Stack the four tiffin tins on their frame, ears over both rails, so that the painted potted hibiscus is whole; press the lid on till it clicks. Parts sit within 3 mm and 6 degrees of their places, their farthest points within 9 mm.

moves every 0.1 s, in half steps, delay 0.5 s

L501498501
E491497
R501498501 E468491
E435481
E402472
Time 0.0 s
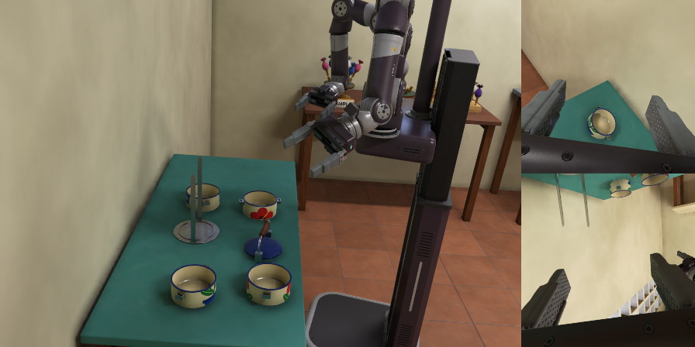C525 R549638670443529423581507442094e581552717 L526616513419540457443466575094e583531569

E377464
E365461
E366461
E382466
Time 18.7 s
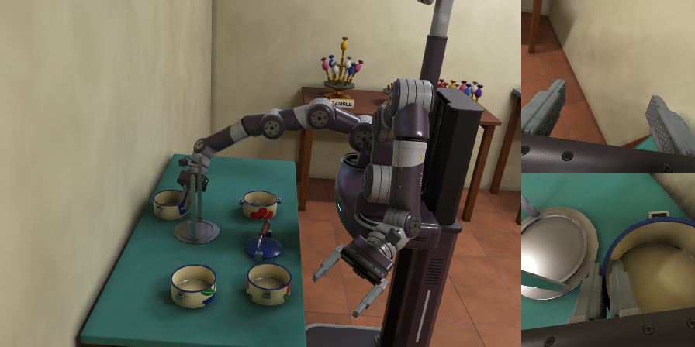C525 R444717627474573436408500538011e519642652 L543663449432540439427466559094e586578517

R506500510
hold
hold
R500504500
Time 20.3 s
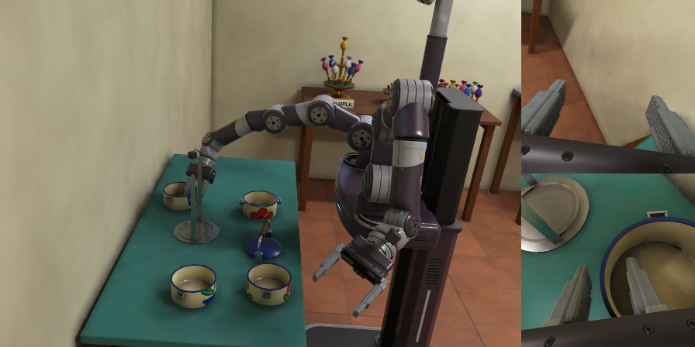C525 R449718643472572437408500540042e522640661 L543662449432540439427466559094e586578517

R486498493500534500500
R486498493500532500500
R486498493500532500500
R486498495500532500500
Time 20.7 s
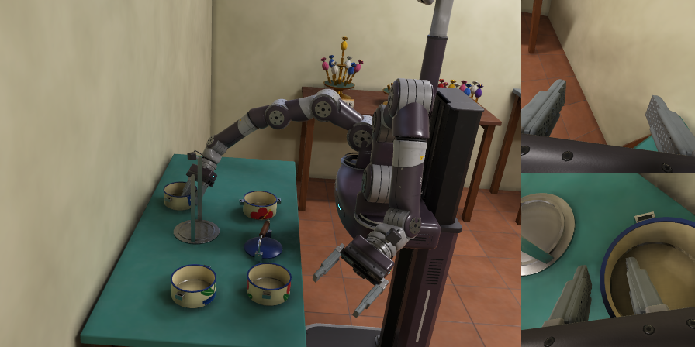C525 R446718641458572445420500561042e524633657 L543662449432540439427466559094e586578517

R488498497500530502500
R490498500500524502500
R492498498500518500500
R496496500500512500500 L502498502
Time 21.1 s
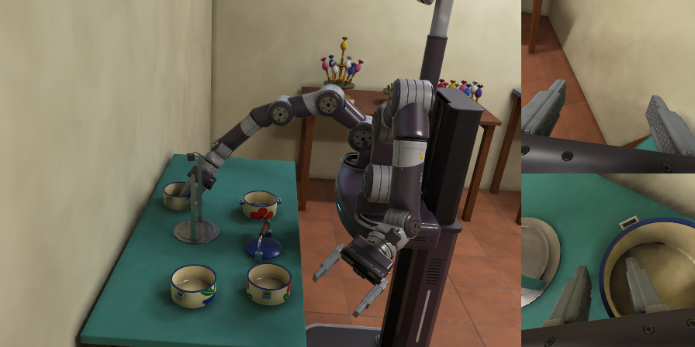C525 R443718640447572456436500577042e526630653 L543662449432540439427466559094e586578517

hold
hold
R502500500500500500460
R502500500500500500460
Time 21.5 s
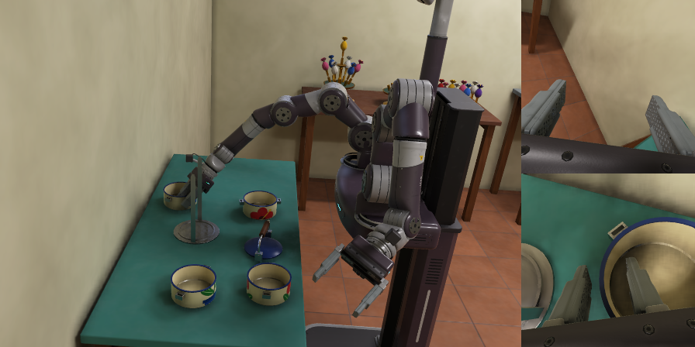C525 R440718639438572469455499589042e527629648 L543662449432540439427466559094e586578517

R502498500500498500465
hold
hold
hold
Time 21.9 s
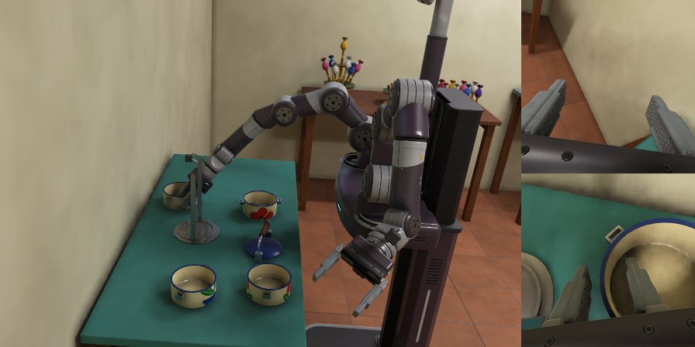C525 R440718639437572472458499591042e527629647 L543662449432540439427466559094e586578517

hold
hold
R502476500
R502452500
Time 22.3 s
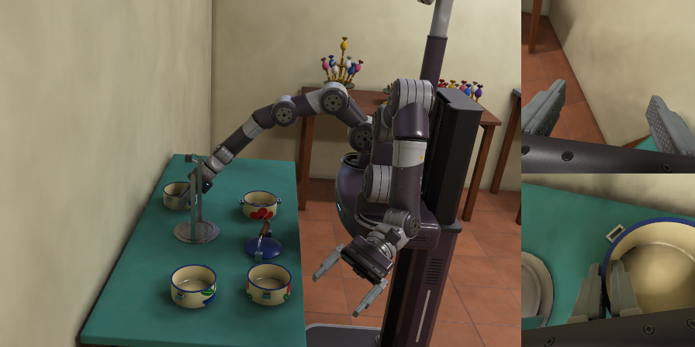C525 R440718639437573472458499591012e527629647 L543662449432540439427466559094e586578517

R504424500
R506406498
R506394496500496500500
R506392494500494500500
R506388492500492500500
R511390488500490500500
R515388485502486500500
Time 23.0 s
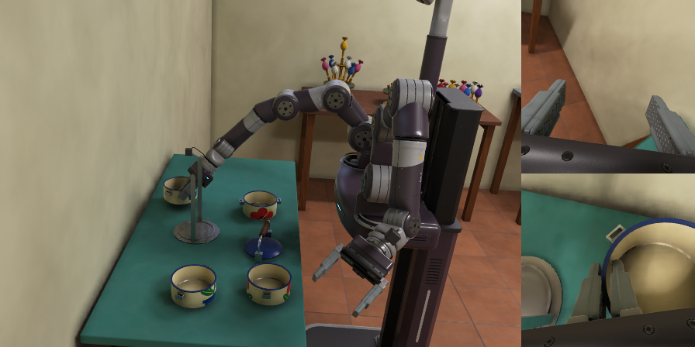C525 R440710639437572471458500591012e529621647 L543662449432540439427466559094e586578517

R519392477502482500500
R524398465500478500500
R532406453500476500500
R543418438500472500500
